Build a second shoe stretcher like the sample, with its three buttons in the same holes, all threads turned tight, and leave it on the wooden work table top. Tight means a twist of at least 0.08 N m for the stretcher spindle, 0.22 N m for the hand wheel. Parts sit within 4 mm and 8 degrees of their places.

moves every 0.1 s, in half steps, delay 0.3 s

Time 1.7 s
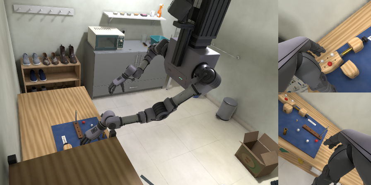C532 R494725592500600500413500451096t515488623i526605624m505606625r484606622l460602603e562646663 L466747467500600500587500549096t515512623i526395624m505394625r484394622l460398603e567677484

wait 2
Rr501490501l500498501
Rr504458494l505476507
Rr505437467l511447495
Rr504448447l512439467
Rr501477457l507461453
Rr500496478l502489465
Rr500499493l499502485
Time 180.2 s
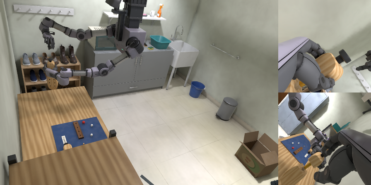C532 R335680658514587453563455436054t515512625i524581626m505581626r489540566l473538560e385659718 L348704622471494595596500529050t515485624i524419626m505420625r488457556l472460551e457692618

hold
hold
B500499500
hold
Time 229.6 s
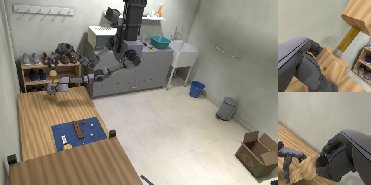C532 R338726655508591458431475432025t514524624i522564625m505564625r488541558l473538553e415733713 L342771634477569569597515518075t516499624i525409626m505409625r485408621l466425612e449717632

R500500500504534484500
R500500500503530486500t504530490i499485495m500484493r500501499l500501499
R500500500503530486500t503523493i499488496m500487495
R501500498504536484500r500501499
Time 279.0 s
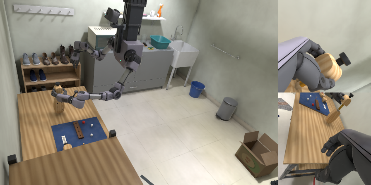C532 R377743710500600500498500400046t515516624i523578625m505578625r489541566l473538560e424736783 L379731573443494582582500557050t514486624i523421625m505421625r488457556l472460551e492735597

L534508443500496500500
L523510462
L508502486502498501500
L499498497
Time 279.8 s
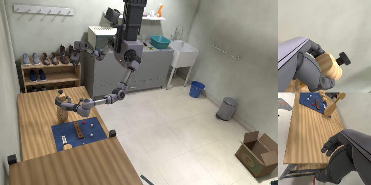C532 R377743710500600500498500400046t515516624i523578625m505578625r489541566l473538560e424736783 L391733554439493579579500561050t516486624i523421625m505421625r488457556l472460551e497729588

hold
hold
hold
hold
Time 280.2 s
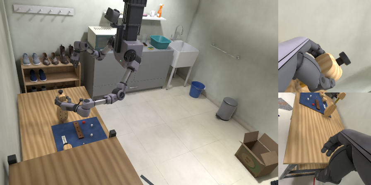C532 R377743710500600500498500400046t515516624i523578625m505578625r489541566l473538560e424736783 L391733554439493579579500561050t516486624i523421625m505421625r488457556l472460551e497729588

hold
hold
hold
hold
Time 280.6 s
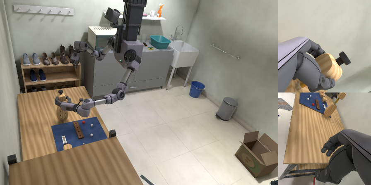C532 R377743710500600500498500400046t515516624i523578625m505578625r489541566l473538560e424736783 L391733554439493579579500561050t516486624i523421625m505421625r488457556l472460551e497729588

hold
hold
hold
hold
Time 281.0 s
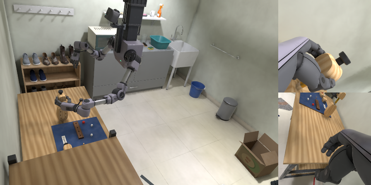C532 R377743710500600500498500400046t515516624i523578625m505578625r489541566l473538560e424736783 L391733554439493579579500561050t516486624i523421625m505421625r488457556l472460551e497729588

hold
hold
hold
hold
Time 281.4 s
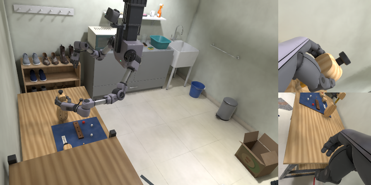C532 R377743710500600500498500400046t515516624i523578625m505578625r489541566l473538560e424736783 L391733554439493579579500561050t516486624i523421625m505421625r488457556l472460551e497729588

L500506500501498503500
L498514499502496505500
L496512503
L492504507497502501500
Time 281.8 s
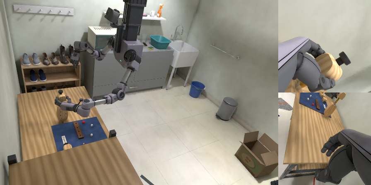C532 R377743710500600500498500400046t515516624i523578625m505578625r489541566l473538560e424736783 L391733554439493579579500561050t516486624i523421625m505421625r488457556l472460551e497729589

L487500511493508496500
L482498520490510492500
L476498530485514490500
L474498538482518488500t503465491i498520496m500517496
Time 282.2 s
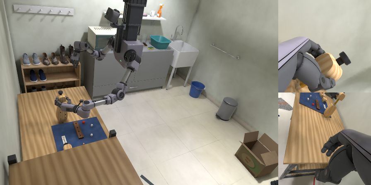C532 R377743710500600500498500400046t515516624i523578625m505578625r489541566l473538560e424736783 L390735555439493579579502561050t517486624i523420626m505421625r488457556l472460551e495729589

L473500545480520487500
L474504552477522487500
L478506556475524488500
L484508558472524489500
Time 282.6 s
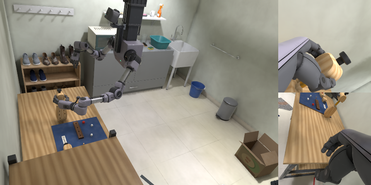C532 R377743710500600500498500400046t515516624i523578625m505578625r489541566l473538560e424736783 L385735563449507585586502551050t516486624i523421626m505421625r488457556l472460551e488727591

L489512560472524489500
L494514561474524490500
L499516559474522493500
L504520559473524494500
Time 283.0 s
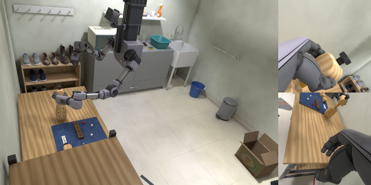C532 R377743710500600500498500400046t515516624i523578625m505578625r489541566l473538560e424736783 L381738576466529589594503535050t516486624i523421625m505421625r488457556l472460551e481727596

L510524560471524495500
L514524558471524498500
L520526555471524498500t502465491i499519496
L525528550473524499500
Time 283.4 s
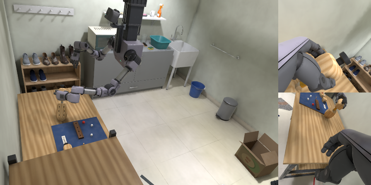C532 R377743710500600500498500400046t515516624i523578625m505578625r489541566l473538560e424736783 L382743589484549586598503517050t516486624i523421625m505421625r488457556l472460551e477730603

L530534549472524501500
L534536546471524502500
L539540542473526503500
L540540536475524504500
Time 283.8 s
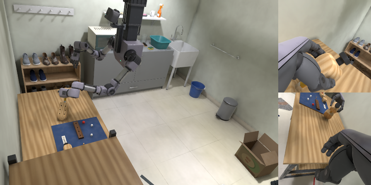C532 R377743710500600500498500400046t515516624i523578625m505578625r489541566l473538560e424736783 L388751600499567575600503499050t515486624i523421625m505421625r488457556l472460551e477736611

L543542530474524506500
L545546527474524506500
L545546522474524506500
L546546516476522507500
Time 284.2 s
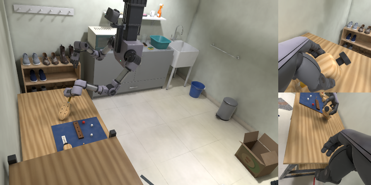C532 R377743710500600500498500400046t515516624i523578625m505578625r489541566l473538560e424736783 L397760609509581558598504480050t515486624i523421625m505421625r488457556l472460551e481743621

L544546511477522508500
L544544506479520509500
L540540502481518510500
L537538500482518508500
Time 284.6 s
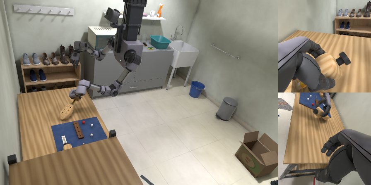C532 R377743710500600500498500400046t515516624i523578625m505578625r489541566l473538560e424736783 L407772613512591539593503463050t515486624i523421625m505421625r488457556l472460551e487748629

L531536497484516507500
L528532495487514507500
L524526495489512508500
L516522495490508506500
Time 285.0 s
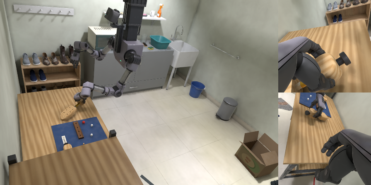C532 R377743710500600500498500400046t515516624i523578625m505578625r489541566l473538560e424736783 L416781613510597523587503450050t515486624i523421625m505421625r488457556l472460551e495752634

L510520499493504505500
L503514502493502505500
L501510503494500503500
L499508502496500503500
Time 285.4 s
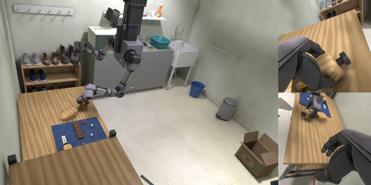C532 R377743710500600500498500400046t515516624i523578625m505578625r489541566l473538560e424736783 L421788611506599514583503444050t515486624i523421625m505421625r488457556l472460551e500754636

L499506502
L500504500499500502500
L500502500499500502500
hold
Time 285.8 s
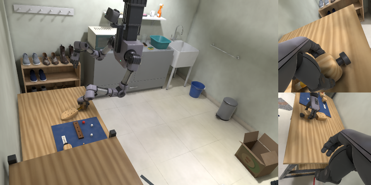C532 R377743710500600500498500400046t515516624i523578625m505578625r489541566l473538560e424736783 L421790612504599510582503443050t515486624i523421625m505421625r488457556l472460551e501754638

hold
L500498500
hold
hold
hold
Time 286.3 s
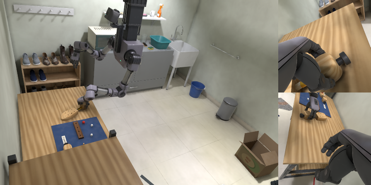C532 R377743710500600500498500400046t515516624i523578625m505578625r489541566l473538560e424736783 L421791612503600509582503443050t515486624i523421625m505421625r488457556l472460551e501754638

L500502500500502500500t502478496i499511498m500511497
Lt500496500i500502500m500502500
L500502500500504500500t500501500i500499500m500499500
L500496500
L502466501t499500500i500499500m500499500
L502432497t500501500m500499500
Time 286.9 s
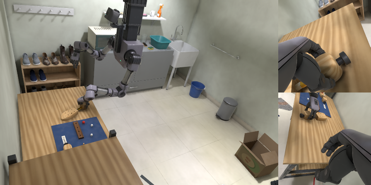C532 R377743710500600500498500400046t515516624i523578625m505578625r489541566l473538560e424736783 L421791612503600509582503443052t516487624i523420625m505421625r488457556l472460551e501754638

L504412480499496502500t500503500i500496500m500496500
L512406458497492501500t500507500i501492500m500492500r500501504l500501503
L522420432497488501500t500508500i501490500m500490500r500501505l500501504
L530440409497484501500m500493500r500501505l500501504
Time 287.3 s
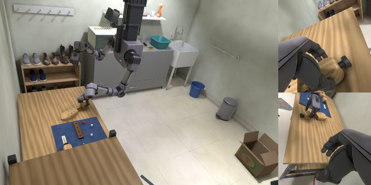C532 R377743710500600500498500400046t515516624i523578625m505578625r489541566l473538560e424736783 L421781611503600509581503442055t515489624i524418625m505419626r488457556l472460551e500754635

L538462398496484500500i500498500m500498500r500501505l500501505
L543478394496486500500i500501500r500501505
L543492394497486501500r500501504l500501503
L545502390497486501500l500501502
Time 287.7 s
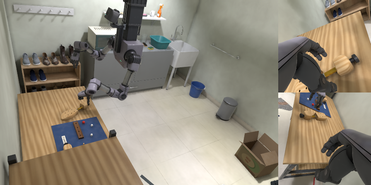C532 R377742710500600500498500400046t515516624i523578625m505578625r489541566l473538560e424736783 L426765594501600506587502451073t515497624i525408625m505409626r488459561l473461555e509749613

L545510394497488501500t500499500
L546514397497490501500
L546518397497490501500
L548522392497490501500
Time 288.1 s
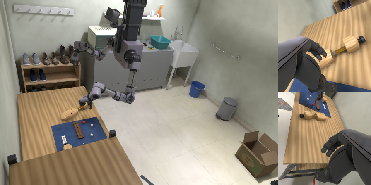C532 R377743710500600499498499400046t515516624i523578625m505578625r489541566l473538560e424736783 L436763570501600504592501460073t515497624i524410625m505410626r489460566l473462559e525738594

L547526394497490501500
L547528395496492500500
L545534402496492500500
L542540407496492500500
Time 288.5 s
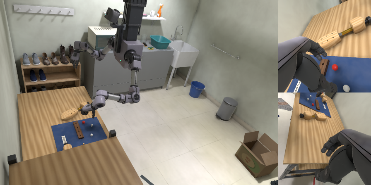C532 R377743710500600500498500400046t515516624i523578625m505578625r489541566l473538560e424736783 L446768547500600503594501467072t515497624i524410625m505410626r489460566l473463560e531728584

L530550437
L515554469498498499500
L502538492
hold
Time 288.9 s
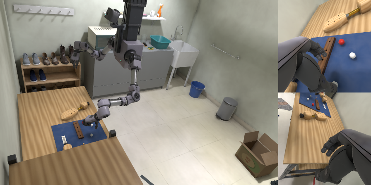C532 R377743710500600500498500400046t515516624i523578625m505578625r489541566l473538560e424736783 L456776526500600501596500472072t515497624i524410625m505410626r489460566l473463560e526724580

hold
hold
L502516501t500498500i500501500m500501500
L502532501t500495500i500505500m500505500
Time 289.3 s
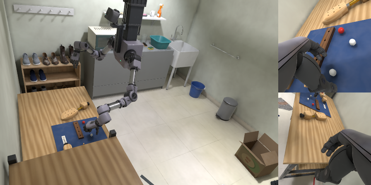C532 R377743710500600500498500400046t515516624i523578625m505578625r489541566l473538560e424736783 L457782524500600500596500473072t515497624i524410625m505410626r489460566l473463560e523725581

L500536500t500491500i499508500m500508500
L500530500499500502500t500489500i499510500m500511500
L500518500t500489500i499511500m500511500
Lt500490500i499511500m500511500
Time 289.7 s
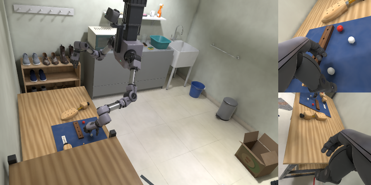C532 R377743710500600500498500400046t515516624i523578625m505578625r489541566l473538560e424736783 L457786524500600500596500473066t515494624i524413625m505412626r489460566l473463560e521726582

Lt500492500i500505500m500506500
Lt500498500i500505500m500505500
Lt500497500
Lm500503499
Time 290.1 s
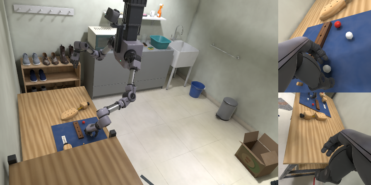C532 R377743710500600500498500400046t515516624i523578625m505578625r489541566l473538560e424736783 L457790524500600500596500473040t515481624i523426626m505426626r489460566l473463560e520727582

Lt500499500i500502500
Lt500497500i500504500m500505500
Lt500495500i499506500
Li499506500m500504500
Lt500495500i499506500m500505500
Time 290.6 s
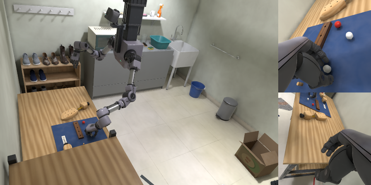C532 R377743710500600500498500400046t515516624i523578625m505578625r489541566l473538560e424736783 L457790524500600500596500473032t515477624i522430626m505431625r489460566l473463560e520727582

Lt500495500i499506500m500505500
Lt500495500i499506500m500505500
Lt500495500i499506500m500505500
Lt499500500i500502500m500505500
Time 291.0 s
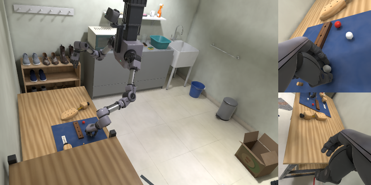C532 R377743710500600500498500400046t515516624i523578625m505578625r489541566l473538560e424736783 L457790524500600500596500473018t515471625i522438626m505437625r489460566l473463560e520727582

Li500501499m500505500
Lt500498500i500503499m500501500
Lt501491498i500506499m500502499l500500499
Lt502486496i499507498m500503498r500500497l500500497
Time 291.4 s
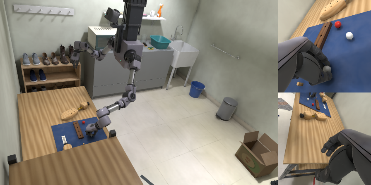C532 R377743710500600500498500400046t515516624i523578625m505578625r489541566l473538560e424736783 L457790524500600500596500473014t514470625i521441626m505443626r489460566l473463560e520727582

Li499507498
Lt502487496i499508497m500505497r500500497
Li499509497m500506497r500500497l500500498
L500494500l500500498
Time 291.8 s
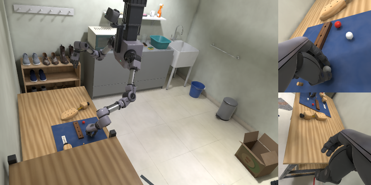C532 R377743710500600500498500400046t515516624i523578625m505578625r489541566l473538560e424736783 L457790524500600500596500473011t515468624i521442626m505442626r489460563l473463557e520727582

L496466503r500500497l500500498
L489438512t501487496r500499497l500500498
L462446543l500499498
L434472573t502486496i499510497r500499498l500499498
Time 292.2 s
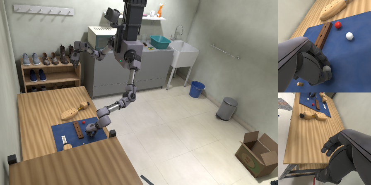C532 R377743710500600500498500400046t515516624i523578625m505578625r489541566l473538560e424736783 L457786524499600500596500473011t515468624i521442626m505443625r489460560l473463555e522726582

L418488590t502484495m500507497r500499498l500499498
L417492591
L418492590i499510496r500499499l500499499
L417492591t503484495r500499499
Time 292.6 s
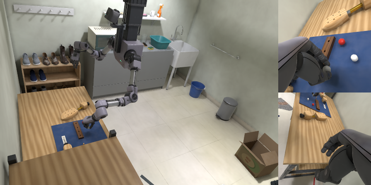C532 R377743710500600500498500400046t515516624i523578625m505578625r489541566l473538560e424736783 L444778538500600500596500473010t514468624i521442626m505443625r488458557l473462552e523732587

L418492590
L416492590503500499500
L417492591
L417492591500500500500
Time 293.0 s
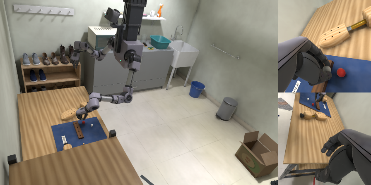C532 R377743710500600500498500400046t515516624i523578625m505578625r489541566l473538560e424736783 L427777558500600500596500473010t515468624i521442626m505443625r488457556l472461551e510742600

L417492591
L422496587
L443518562
L468538537
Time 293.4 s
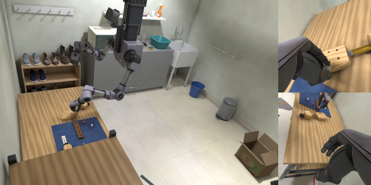C532 R377743710500600500498500400046t515516624i523578625m505578625r489541566l473538560e424736783 L408775578500600501596500473010t515468624i521442626m505443625r488457556l472461551e492746617

L489532517
hold
hold
hold
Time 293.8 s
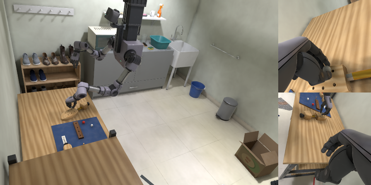C532 R377743710500600500498500400046t515516624i523578625m505578625r489541566l473538560e424736783 L400780588500600501596500473010t515468624i521442626m505443625r488457556l472461551e484746627

hold
L500504500
L500510500
L500512500
L500510500
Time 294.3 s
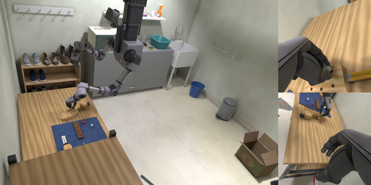C532 R377743710500600500498500400046t515516624i523578625m505578625r489541566l473538560e424736783 L400780588500600500596500473010t515468624i521442626m505443625r488457556l472461551e484746627

L500508500
L500510500
L500508500
L500504500
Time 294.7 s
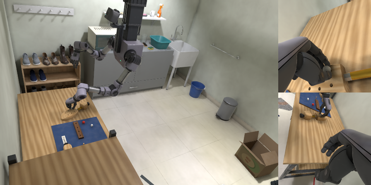C532 R377743710500600500498500400046t515516624i523578625m505578625r489541566l473538560e424736783 L400782588500600500596500473010t515468624i521442626m505443625r488457556l472461551e485747627

hold
hold
Lt502487497i499508498m500505498l500499499
L500498500500502500500t501495499i500503499m500502499l500499500
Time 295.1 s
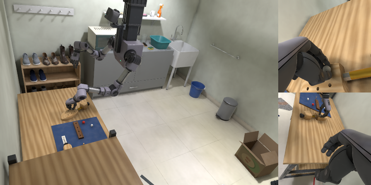C532 R377743710500600500498500400046t515516624i523578625m505578625r489541566l473538560e424736783 L400784588500600500596500473010t515468624i521442626m505443625r488457556l472461551e485747627

L500498500500504500500t500501500i500500499m500499500l500501500
Li500499500l500501501
L500500500500504500500t500501500i500499500m500499500
L500494500i500499500m500499500
L501460498500502500500t500502500i500498500m500497500
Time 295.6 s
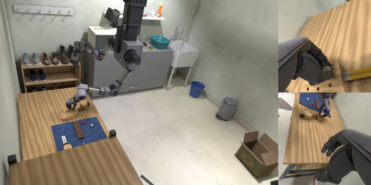C532 R377743710500600500498500400046t515516624i523578625m505578625r489541566l473538560e424736783 L400784588500600500596500471013t515470625i521441626m505442625r488457556l472461551e485747627

L509432491500504500500t500506499i501492499m500492499r500501502l500500502
L540446461500518500500t500508500i501490500m500490500r500502506l500501504
L574478429500532500500t500510500i501489500m500488500r500503507l500501505
L593496414501536498500t500506500r500502506l500501505
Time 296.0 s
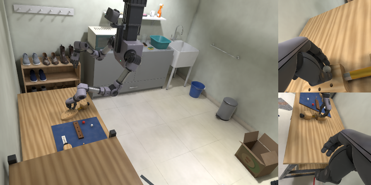C532 R377743710500600500498500400046t515516624i523578625m505578625r489541566l473538560e424736783 L400778588500600500595500469017t515471625i522439626m505440625r488457556l472461552e484746625

L598504410501538498500t500502500r500500505
L594506413500540500500r500500503l500500502
L589512417500538500500l500500501
L563532439500526500500r500500501
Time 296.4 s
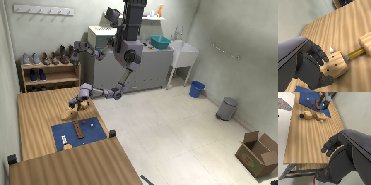C532 R377743710500600499498499400046t515516624i523578625m505578625r489541566l473538560e424736783 L416773573500600500586499448038t515480624i523427626m505427625r489460563l473462558e498742604

L535550467501514498500
L515538490501506498500
hold
hold
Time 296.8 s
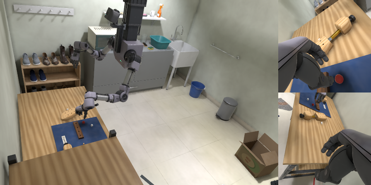C532 R377743710500600500498500400046t515516624i523578625m505578625r489541566l473538560e424736783 L433778557500600500571500430038t515480625i523427626m505427625r489460566l473462559e504736594

hold
L497518501
L497534501
L499538502
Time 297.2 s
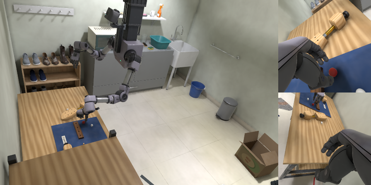C532 R377743710500600500498500400046t515516624i523578625m505578625r489541566l473538560e424736783 L434781556500600500570500428038t515480625i523427626m505426625r489460566l473462559e504736594

L500532500
L500520500499500502500
L498506499
hold
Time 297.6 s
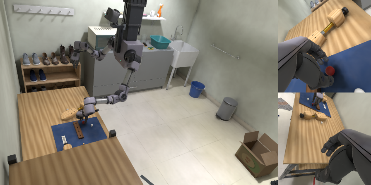C532 R377743710500600500498500400046t515516624i523578625m505578625r489541566l473538560e424736783 L433788557501600500570500428038t515480625i523427626m505426625r489460566l473462559e502737595

hold
Lt500498500i500504499m500501500
Lt500494500i499507499m500505500
hold
Lt500495500i500504500m500505500
